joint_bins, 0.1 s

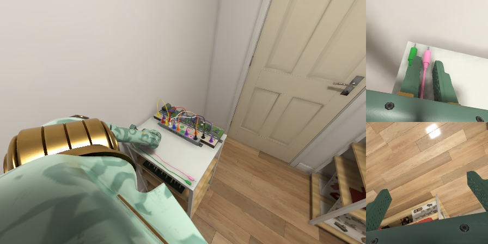R joints 17 140 -10 122 162 -87 39, 294 -398 420, 0 0 -100, 0 100 0, 110. L joints -13 65 -24 93 48 -117 -5, 201 657 31, -24 84 -48, 96 27 -1, 18. Torso joints 417. Base. Head 50 42. Camera 95 64 621, 48 57 -67, 77 -64 0

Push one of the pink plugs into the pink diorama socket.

128 128 128 128 128 128 128 255 129 128 126 123 125 135 124 42 128 128 128 128 128 128
